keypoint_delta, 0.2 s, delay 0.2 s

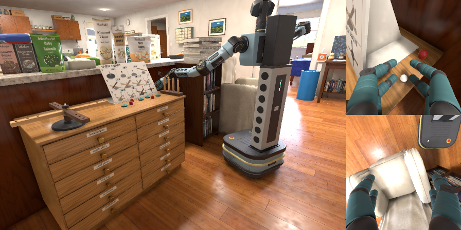R 924 104 1942, 0 100 0, -89 0 -45, 112, tips 19 -66 131, 19 66 131, -19 66 131, -19 -66 131. L -176 321 1641, -82 56 -9, -11 -1 99, 25, tips 18 20 131, 19 -21 131, -19 -21 131, -19 21 131. Base. Camera 1036, -1 34 94, 100 3 0

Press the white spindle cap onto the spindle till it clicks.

R500500500 L500500500501501489499501512t500495500i500506500m500505500r500495500 B500500500
